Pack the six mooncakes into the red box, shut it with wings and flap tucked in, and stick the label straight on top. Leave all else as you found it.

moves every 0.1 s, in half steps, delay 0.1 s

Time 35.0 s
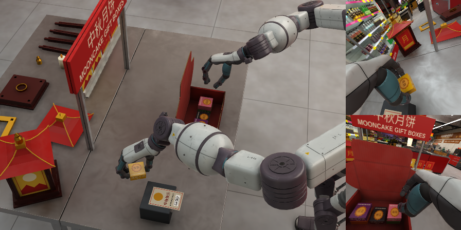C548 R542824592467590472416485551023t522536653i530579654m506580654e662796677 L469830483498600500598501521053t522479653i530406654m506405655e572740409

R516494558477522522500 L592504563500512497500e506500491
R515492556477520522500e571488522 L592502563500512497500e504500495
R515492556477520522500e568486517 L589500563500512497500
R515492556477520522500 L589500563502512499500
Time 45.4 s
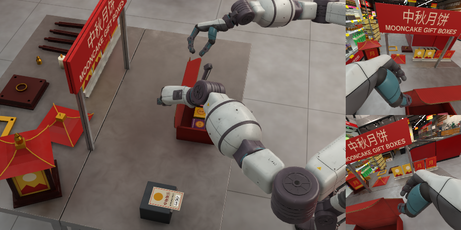C548 R525805621464568436413499549024t522536653i530580654m506581654e676794682 L501794534504581559600498497045t521484653i530419655m506419655e578744401

R482500506 L494552465525490504500t500489500
L496534478515494504500t500489500
L499516488507496502500
L500508497503498500500t500497500i500502500m500501500
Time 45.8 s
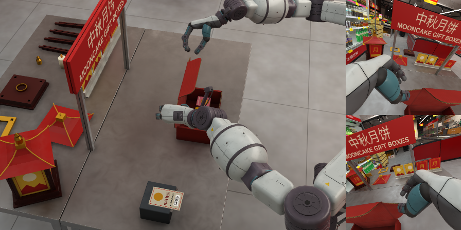C548 R521804622469570436411500545024t522536653i530580654m506581654e669791682 L500803528497571570600501503030t521471653i530420654m506419654e586754392

Lt500499500i500500501m500501500
R500502500 Lt500496500i500499500m500500501
Li500501500m500501500
Li500500499m500499500
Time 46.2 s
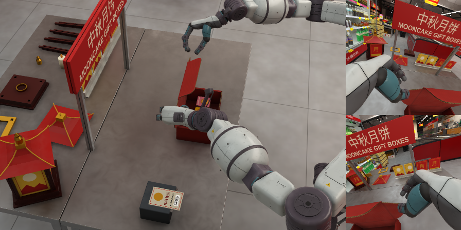C548 R521804623468570436411500545024t522536653i530580654m506581654e670792682 L500803528497570571600501504026t521467653i530420655m506420655e587755392

R498502497 L501504502
R492506493500498500500 L502510506500498500500t500499500i500499500m500499500
R486512485500496500500 L504520515500496500500t500497500i500502501m500504500
R481524474500496500500 L506530525500496500500t500495500i500503501m500506500
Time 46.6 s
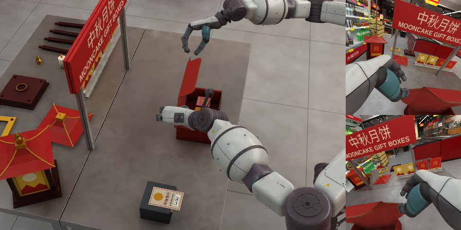C548 R521805621469570436410500544024t522536653i530580654m506581654e669792681 L500805528496570571600501505024t522465653i530420654m506419655e587755392

R483532468500496500500t500501500i500498500m500498500 L507534530t500495500i500505500
R489532468t500503500i500496500m500496500 L506530528t500495500i500507500m500506500e486516521
R494524475i500496500m500496500 L504520522t500495500i500507500m500506500
R498518481t500503500i500496500m500496500 L504512512t500495500i500506500m500506500
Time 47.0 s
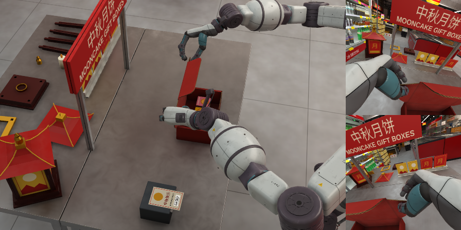C548 R517811615470570435409500542020t522537653i529577654m506578654e665796678 L501811534496570571600500506011t522459653i530426655m506427655e584760396

R499512488t500503500i500496500m500496500 Lt499495500i500507500m500506500
Ri500496500m500496500 Lt499495500i500506500m500506500
Rt499503500i500495500m500495500 Lt500497499i500502499m500501499
Rt499503500i500495500m500495500 Lt501494498i500503498m500501498
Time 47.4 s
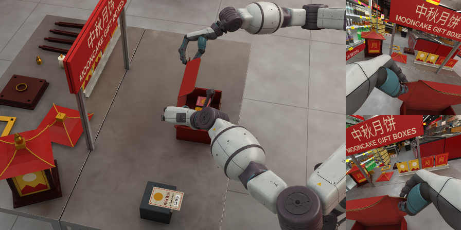C548 R517813613470570435409500542012t522540653i529573655m506573654e664799676 L502812535495570571600501506001t521455654i530434655m506432656e584761397

R503502500500502500500t500503500i500495500m500495500 L503502500502496499500t501493497i500502498m500502498
R507500500496506501500t500503500i500495500m500495500 L509502498506490501500t500492497i500504498m500505498
R512502496491512504500t500503500i500495500m500498500 L516504498511482502500t500493498i500504499
R520502493486522508500t500504501m500501500 L523504498518476504500
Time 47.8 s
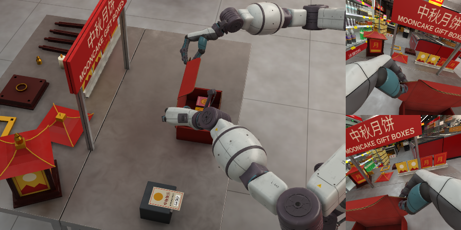C548 R518813613468569435411501545003t521544653i529567655m506568655e665799676 L502812535492568572599501511000t522454653i530435654m505432655e585763397

R526504491483528510500t500502499i500499499m500499499 L529504498521472504500
R528506487482530513500t501504498i500497498m500496498 L531506502524470505500t501493498
R526506485484530515500t501504498m500494498e548572454 L529506506525468506500e523566508
R524506482482530516500t502505499i500497499m501494498e546582438 L529506508523468508500
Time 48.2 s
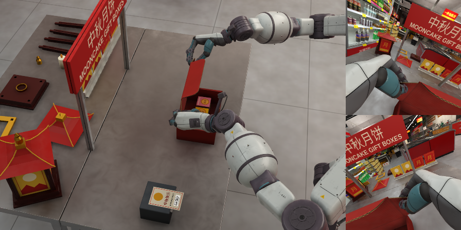C548 R523814611450558436421500561001t520545652i530564654m505569655e674809671 L507813535474557578595501531000t521454653i530436654m505431655e590775395

R523506480482532516500e542592419 L530506513522470509500
R522508476483532518500 L529506516520470510500
R520508473484532519500m500494498 L529506518521470512500
R518508471486532518500 L526506521522470513500e525600554
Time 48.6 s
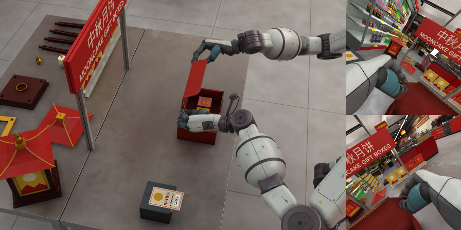C548 R527814608430544443437500577000t520547652i530565654m506569655e684826656 L512813536454543577586501551000t520453653i530434655m505431655e594788399

R514508469486532518500 L525506524521470514500e536614565
R512508469488530521500 L524506525518470514500e543618575
R510510470490530523500t502504499i500494498m500498499 L521506524519468516500e548614584
R508510471491532522500e518562320 L518508524518468517500e554612592
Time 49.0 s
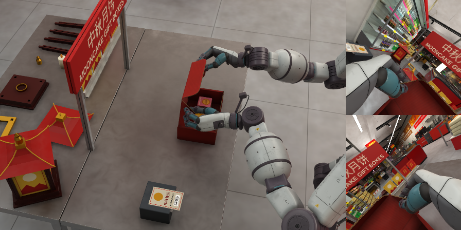C548 R529815604414528457455500589000t522546653i530566655m506566654e690845628 L516814539434528570573501568000t521453653i530433655m505433654e601809411

R507510470491532522500e511544334 L516508525516470518500e557604597
R503510468491532522500i500494498e507530352 L516508525516470518500e560596600
R504512469493526520500e507518380 L517510522513474518500e563582591
R512514473496518515500e517508425 L523514518510484513500e567564567
